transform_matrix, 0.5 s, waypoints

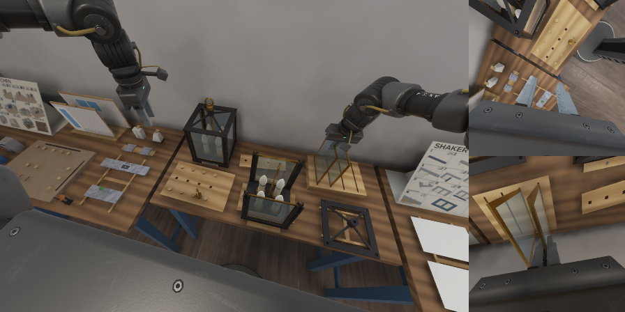R 689 -256 219, 20 1 -98, -6 100 0, 4. L 493 400 394, 0 0 -100, -94 -34 0, 38. Base. Head 14 52. Camera 125 18 769, 60 15 -79, 25 -97 0
right matrix: -0.977 -0.057 0.204 0.689 -0.056 0.998 0.013 -0.256 -0.204 0.002 -0.979 0.219; gripper: 0.004
left matrix: 0.344 -0.939 -0.004 0.493 -0.939 -0.344 0.000 0.400 -0.001 0.004 -1.000 0.394; gripper: 0.038
base: 0.000 0.000 0.000
head: 0.249 0.907

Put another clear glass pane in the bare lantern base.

right matrix: -0.977 -0.048 0.206 0.676 -0.047 0.999 0.013 -0.186 -0.206 0.003 -0.978 0.390; gripper: 0.000
left matrix: 0.344 -0.939 -0.002 0.491 -0.939 -0.344 -0.001 0.401 0.000 0.003 -1.000 0.394
